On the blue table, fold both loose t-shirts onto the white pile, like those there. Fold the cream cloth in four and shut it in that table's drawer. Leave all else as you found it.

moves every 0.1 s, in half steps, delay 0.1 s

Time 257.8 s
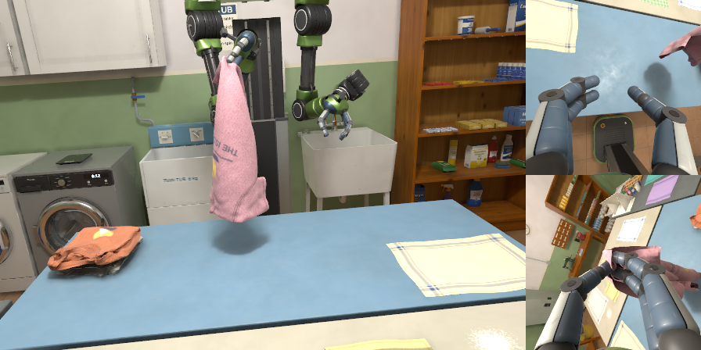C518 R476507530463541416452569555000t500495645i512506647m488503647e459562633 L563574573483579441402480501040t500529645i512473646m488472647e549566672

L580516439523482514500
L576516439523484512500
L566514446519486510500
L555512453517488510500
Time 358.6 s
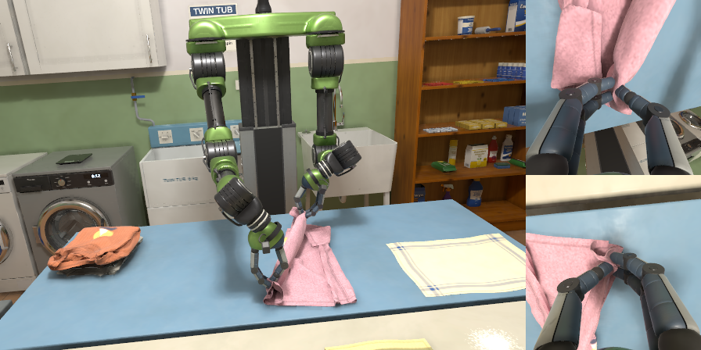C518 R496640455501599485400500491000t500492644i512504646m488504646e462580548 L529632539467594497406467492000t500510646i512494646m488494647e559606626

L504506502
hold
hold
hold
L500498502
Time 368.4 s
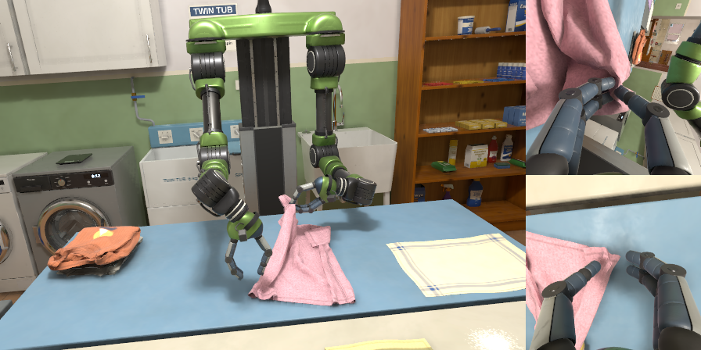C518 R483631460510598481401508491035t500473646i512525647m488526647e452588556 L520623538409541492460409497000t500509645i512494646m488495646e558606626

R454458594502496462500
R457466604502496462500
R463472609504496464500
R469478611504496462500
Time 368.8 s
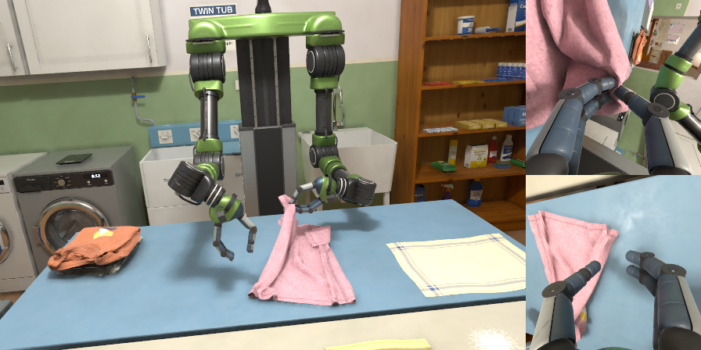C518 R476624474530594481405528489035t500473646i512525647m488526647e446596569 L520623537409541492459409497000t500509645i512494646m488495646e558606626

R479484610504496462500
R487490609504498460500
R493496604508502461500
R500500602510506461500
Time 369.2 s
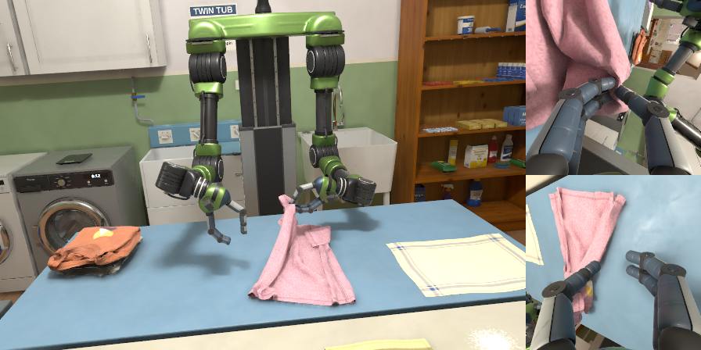C518 R473622492549586483413547488035t500473646i512525647m488526647e444602584 L520623537409541492459409497000t500509645i512494646m488495646e558606626

R504504601512508461500
R506506599512508461500
R508510599512508461500
R510514598512508463500
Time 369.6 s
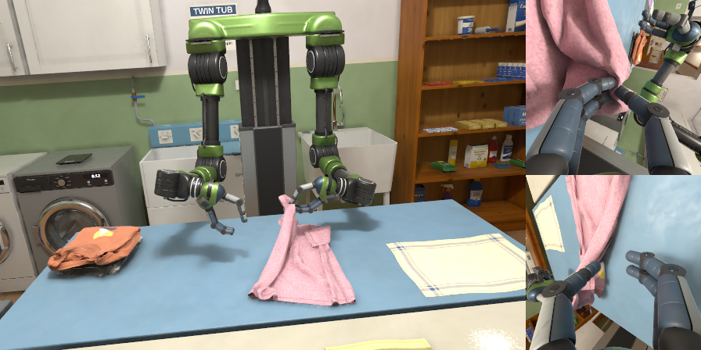C518 R474622507565574486425566495035t500473646i512525647m488526647e446606599 L520623537409541492459409497000t500509645i512494646m488495646e558606626

R514518598512508463500
R516520596512510463500
R519522588509508467500
R519522574509508473500
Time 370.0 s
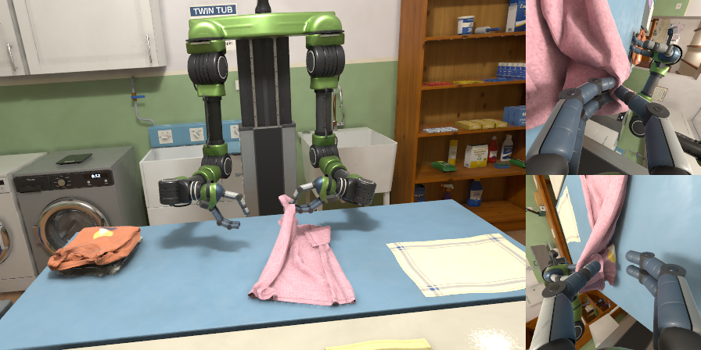C518 R476625523579560486439580503035t500473646i512525647m488526647e450606614 L520623537409541492459409497000t500509645i512494646m488495646e558606626

R516518558506504479500
R512516541506504484500
R507510527503502490500
hold
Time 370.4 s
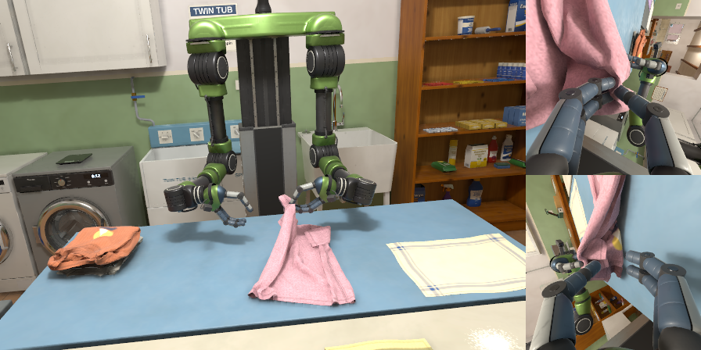C518 R479628532585551486449586508035t500473646i512525647m488526647e453606622 L520623537409541492459409497000t500509645i512494646m488495646e558606626

hold
hold
hold
R492498501500500504500 L494504503
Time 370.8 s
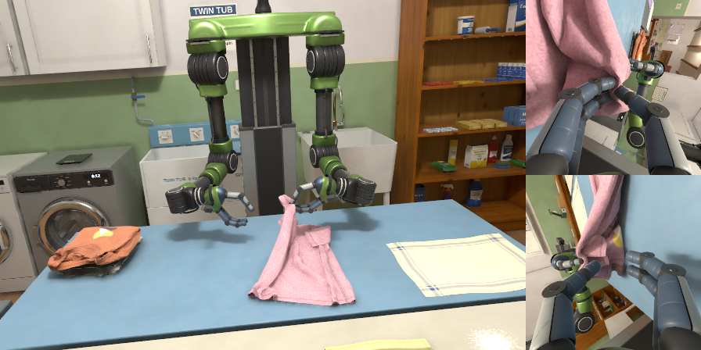C518 R479628533585550486451587508035t500473646i512525647m488526647e453606622 L520623537409541492459409497000t500509645i512494646m488495646e558606626

R482496500497500508500 L484510502
R468494499497502514500 L472520503
R458492500496502520500 L461526504
R452492499496504524500 L455532503
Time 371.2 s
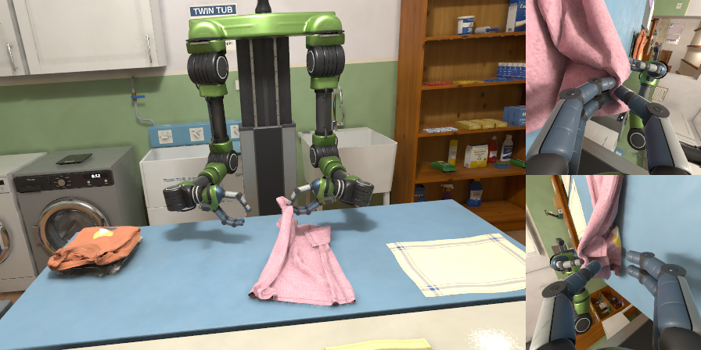C518 R475628532582555484445583507035t500473646i512525647m488526647e454606622 L516626538409541492460409497000t500509645i512494646m488495646e558606626

R450494499493504527500 L453532505
R450496499493504527500 L451534503
R452496497493504527500 L451532503
R452496497495504530500 L451532503500500496500
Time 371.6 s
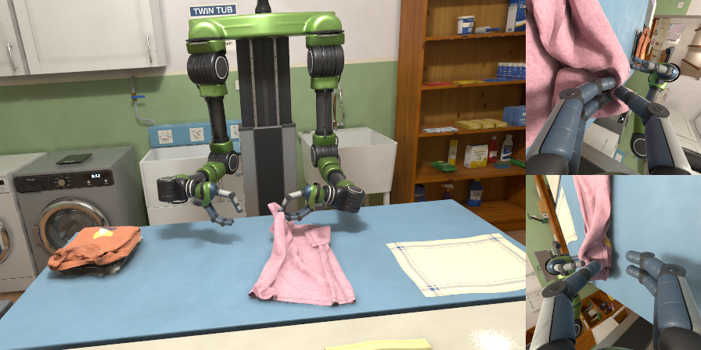C518 R467627532573566480434575506035t500473646i512525647m488526647e454606621 L508631538409541492460409497000t500509645i512494646m488495646e559606627

R454496497497504532500 L451530503501500492500
R456498498498504536500 L453528505500500484500
R458500500500504538500 L453526505500500478500
R458502498502504540500 L453524505501500472500
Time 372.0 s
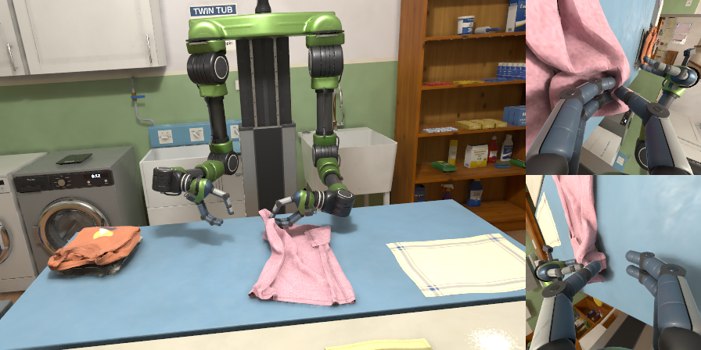C518 R459627531559578478421561507035t500473646i512525647m488526647e454606620 L501637538412547493453412496000t500509645i512494646m488495646e559606627

R460504498502504540500 L453522505503500470500
R464506498502504540500 L455520505503500470500
R470508499502504540500 L455520503503500470500
R474508499504504541500 L457518504501500468500
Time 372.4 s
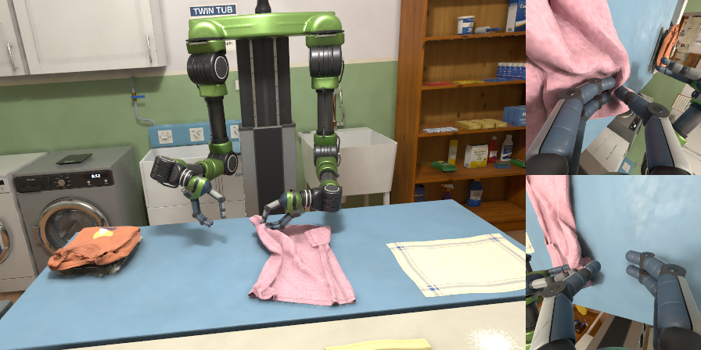C518 R452629530537590478409540510035t500473646i512525647m488526647e453606619 L492641539422563494437422495000t500509645i512494646m488495646e560606627

R478508500506504541500 L459516504502500464500
R482508500508504541500 L461514504502500462500
R486508501508502539500 L463512504502498462500
R490508499508502535500 L467510505501498468500
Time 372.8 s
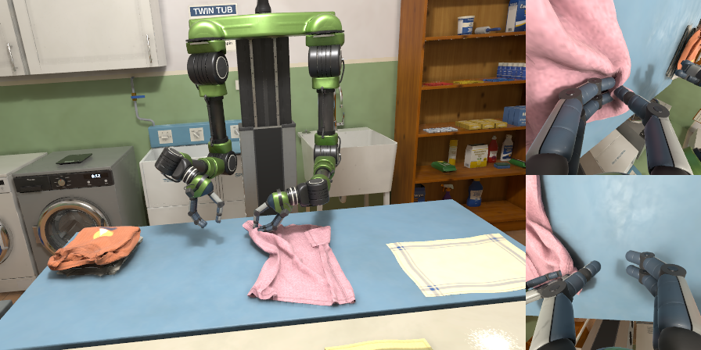C518 R449631530518596481403521512035t500473646i512525647m488526647e452606619 L487644539435576495424435494000t500508645i512494646m488495646e561606626

R492506499507502529500 L474506503503498472500
R496504502506502523500 L481504504502500478500
R498502502504502517500 L488502503502500484500
hold
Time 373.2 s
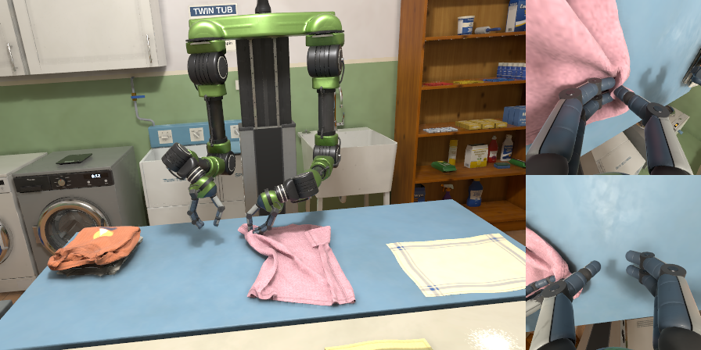C518 R448632530504599485401506514035t500473646i512525647m488526647e451606619 L484645539446584496416446493000t500508645i512494646m488495646e560606623

R500500502501500506500 L496498502
hold
hold
hold
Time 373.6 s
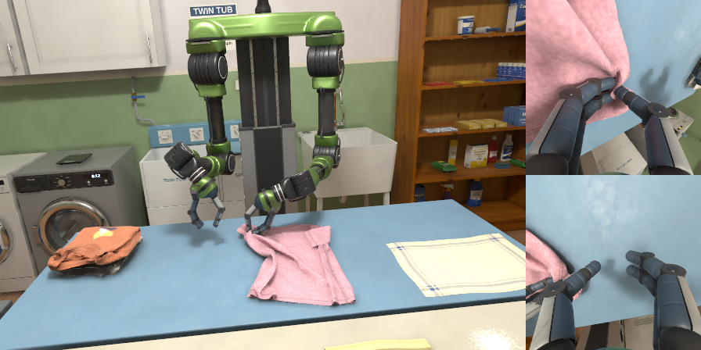C518 R447632530502599485401504514035t500473646i512525647m488526647e451606619 L483645539448585496415447493000t500508645i512494646m488495646e560606623

L508492503500500504500
L514484501499500508500
L526474501499500514500
L532466499498500520500
L538460500498500524500
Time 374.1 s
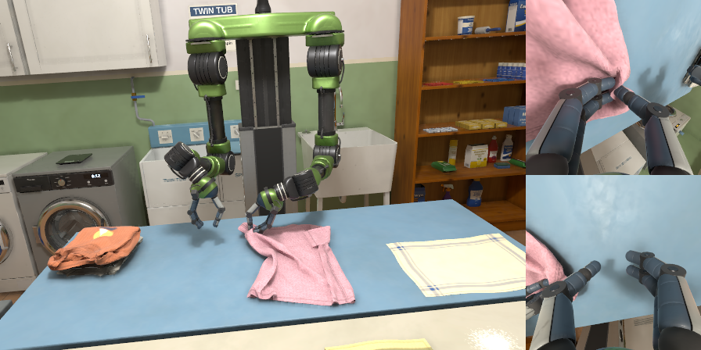C518 R447632530502599485401504514035t500473646i512525647m488526647e451606619 L485643539444582495418443493000t500508645i512494646m488495646e561606625

L540456500497500528500
L540456500497500530500
L540456500497500532500
L540454500497500534500
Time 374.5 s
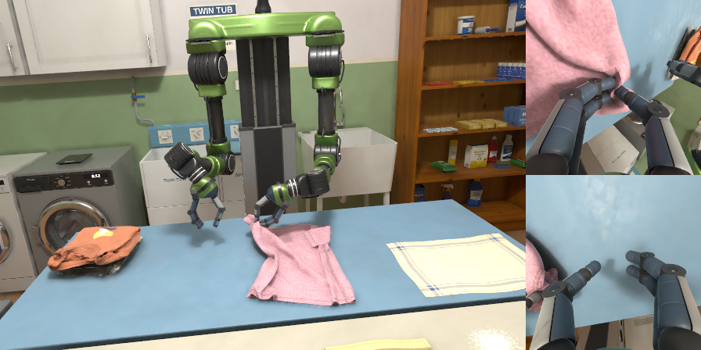C518 R447632530502599485401504514035t500473646i512525647m488526647e451606619 L491636539432573494427431494000t500508645i512494646m488495646e561606628

L538456500497500534500
L536458500496500536500
L532460499496502538500
L530462499496502540500
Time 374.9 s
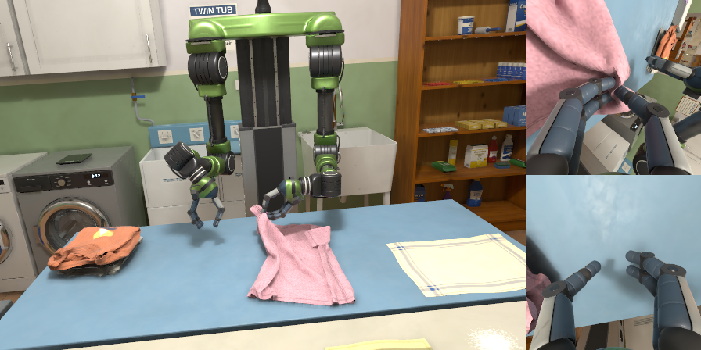C518 R447632530502599485401504514035t500473646i512525647m488526647e451606619 L497628539419558493442419495000t500508645i512494646m488495646e560606629

L528464499496500542500
L524470500496500542500
L518478502496500542500
L502490502496500540500
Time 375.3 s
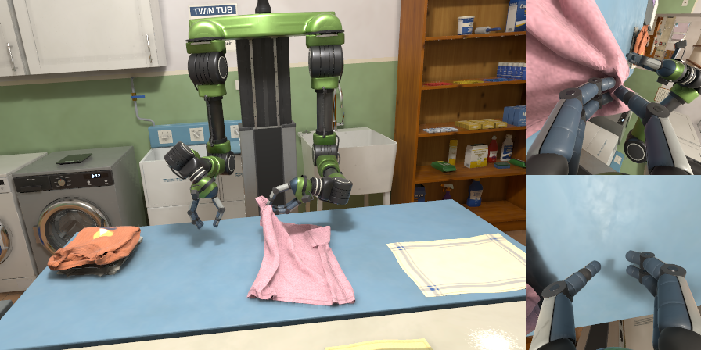C518 R447632530502599485401504514035t500473646i512525647m488526647e451606619 L501623538408539492462408497000t500508645i512494646m488495646e559606629

R500498502 L484502500496500536500
L466512501497500530500
L456520500498500522500
L456520501498500516500
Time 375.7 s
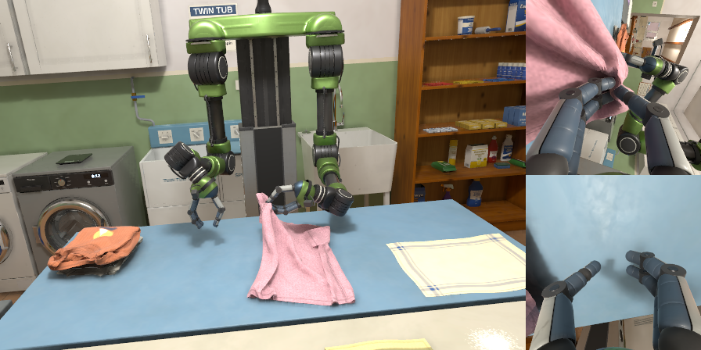C518 R447632530502599485401504514035t500473646i512525647m488526647e451606619 L498622538402520492480402499000t500508645i512494645m488496646e560606626

L462520502499500512500
L470514503
L478510502499500506500
hold
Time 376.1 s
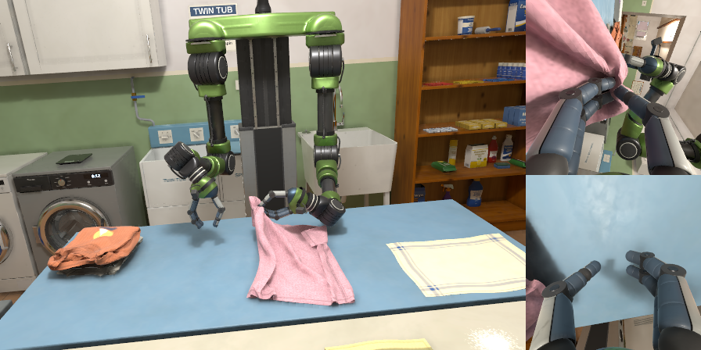C518 R447632530502599485401504514035t500473646i512525647m488526647e451606619 L492625538401514492486401499000t500508645i512494645m488496646e560606623

hold
hold
L500500502
hold
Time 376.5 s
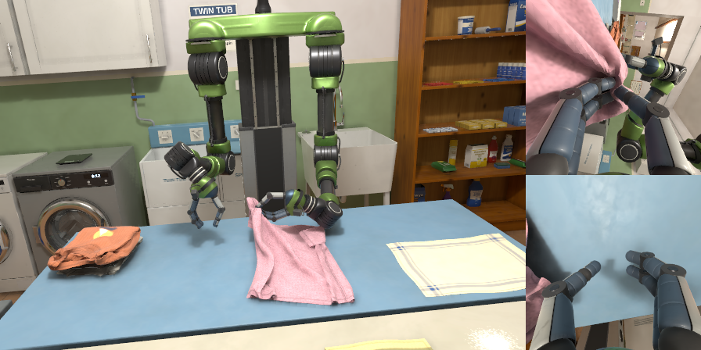C518 R447632530502599485401504514035t500473646i512525647m488526647e451606619 L491626538401513492487401499000t500508645i512494645m488496646e560606623

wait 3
R502498502500504496500t500496500i500504500m500504500
R506498503503510490500t500495500i500505500m500505500
R508500503506516482500
R512500505510522477500
R514500505511524473500
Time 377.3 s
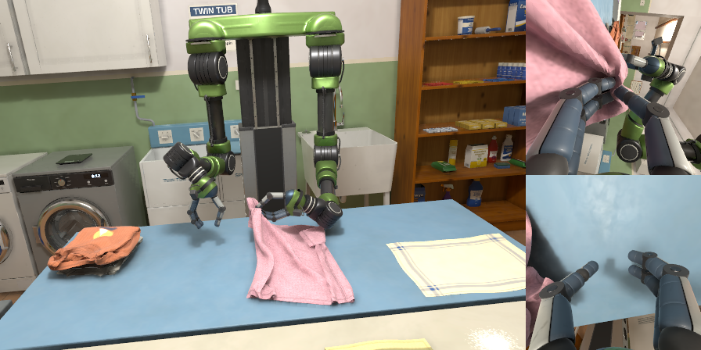C518 R448632530507599487402509519044t500469646i512530647m488530647e451606619 L491626538401513492487401499000t500508645i512494645m488496646e560606623

R514498505511526473500
R514498505511526471500
R516498504511526471500
R516500504513526471500
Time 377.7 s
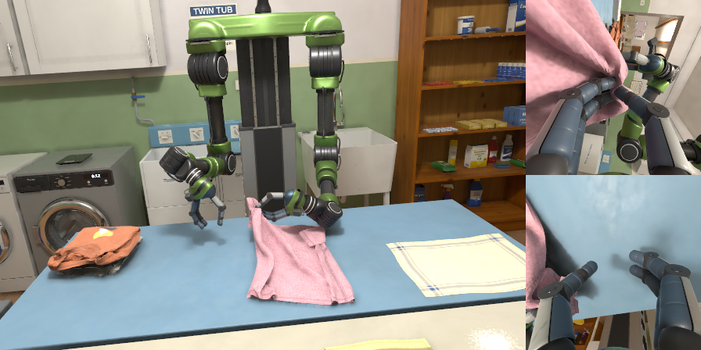C518 R451632531520598492409522534045t500468646i512530647m488530647e452606619 L491626538401513492487401499000t500508645i512494645m488496646e560606623

R518500506513528471500
R518500506513528471500
R518500506511528471500
R518500506511526471500
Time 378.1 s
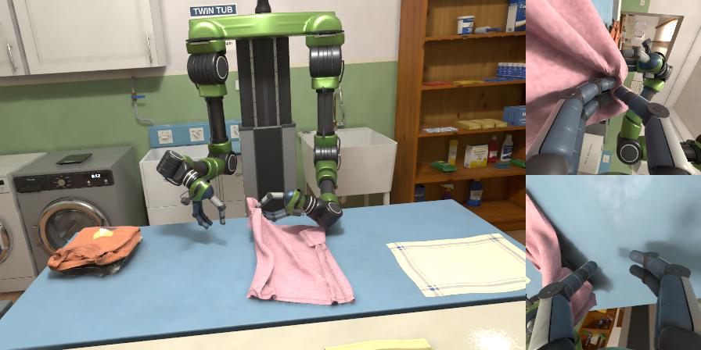C518 R454632531535594494419533549045t500468646i512530647m488530647e453606620 L491626538401513492487401499000t500508645i512494645m488496646e560606623

R518500506511526471500
R520500504515524473500
R520502504519524474500
R520502504521522474500
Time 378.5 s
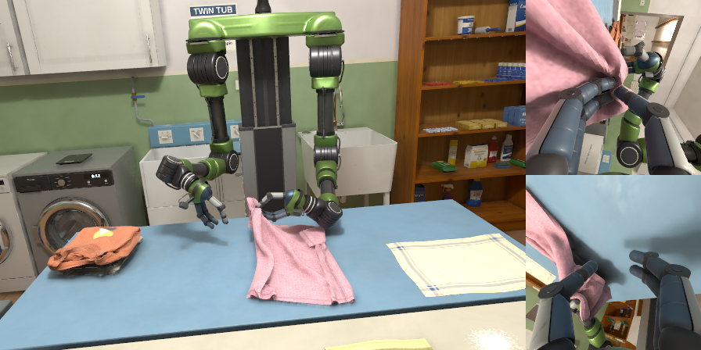C518 R457632532548588495433540562045t500468646i512530647m488530647e454606622 L491626538401513492487401499000t500508645i512494645m488496646e560606623

R520504504523522474500
R522504504523520474500
R522508504525520474500
R524508502525520474500
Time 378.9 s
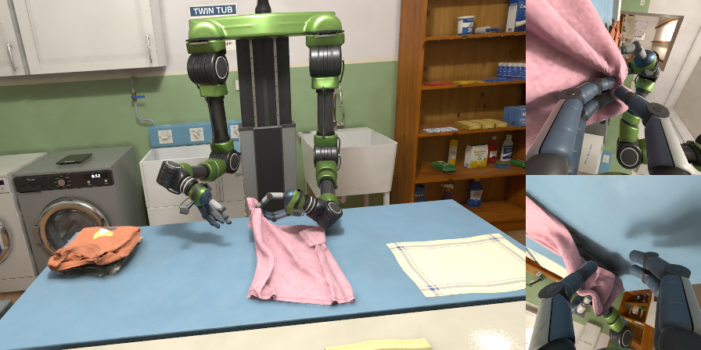C518 R460633532560580500447540575045t500468646i512530647m488530647e455606623 L491626538401513492487401499000t500508645i512494645m488496646e560606623

R524510504525520474500
R524512504525520474500
R524512504523520472500
R526514505523520472500
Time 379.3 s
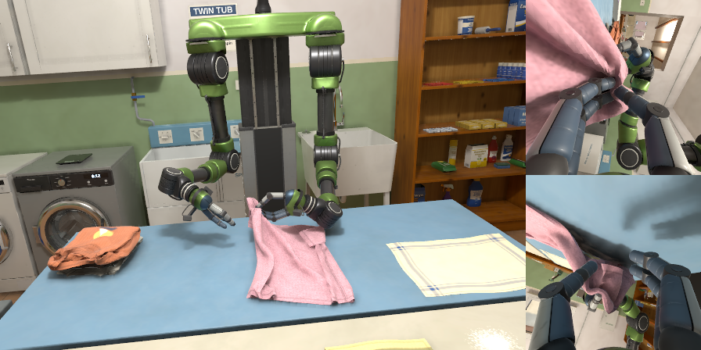C518 R464634533571570503461535585045t500468646i512530647m488530647e455605624 L491626538401513492487401499000t500508645i512494645m488496646e560606623

R526514505523520474500
R524512504520518478500
R520510504518514482500
R514508501514512485500
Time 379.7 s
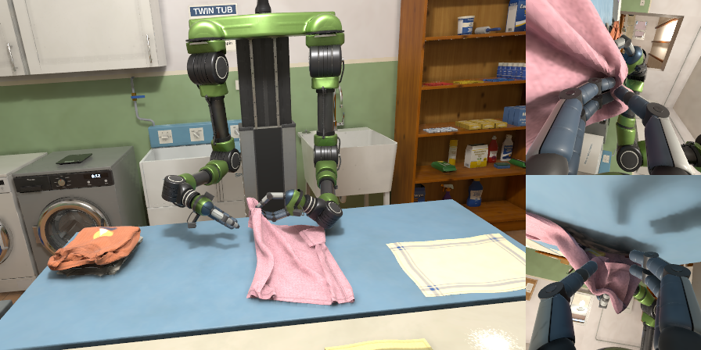C518 R469636533580559503475529593045t500468646i512530647m488530647e456605626 L491626538401513492487401499000t500508645i512494645m488496646e560606623

R512506503511508489500
hold
hold
hold
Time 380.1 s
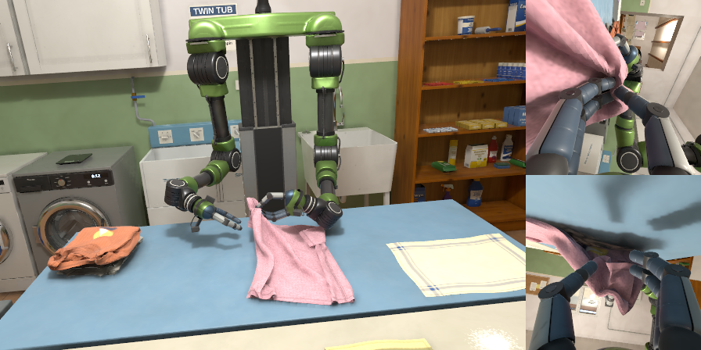C518 R470637533584554503481525595045t500468646i512530647m488530647e456605627 L491626538401513492487401499000t500508645i512494645m488496646e560606623

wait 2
R506498501
R512498499
R521496496
R526496497
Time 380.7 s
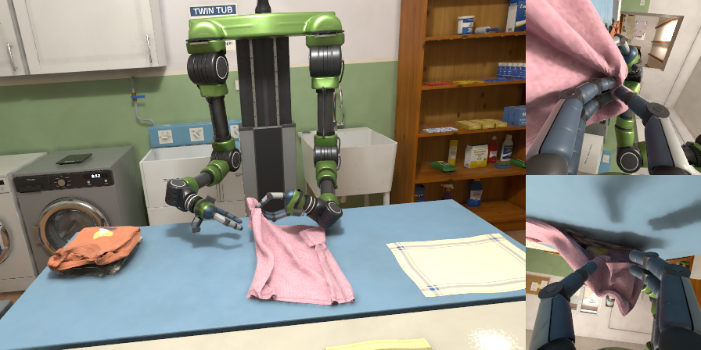C518 R472637533584554503481524595045t500468646i512530647m488530647e456605627 L491626538401513492487401499000t500508645i512494645m488496646e560606623

R530496497
R534496497
R534498497500502498500
R534498499
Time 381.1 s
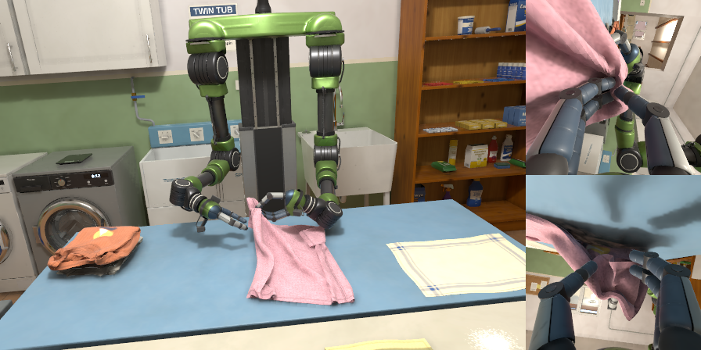C518 R476637532584554503481524595045t500468646i512530647m488530647e455605628 L491626538401513492487401499000t500508645i512494645m488496646e560606623

R534500501
R534500503
R530500505
R526500505
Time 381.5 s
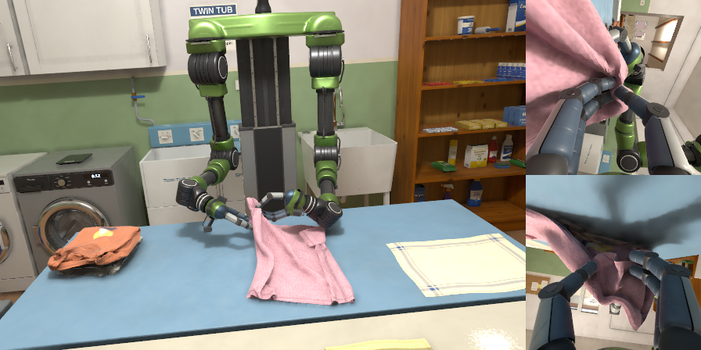C518 R482637532584554503482524595045t500468646i512530647m488530647e454604630 L491626538401513492487401499000t500508645i512494645m488496646e560606623

R520500504
R514500505
R510500505
hold
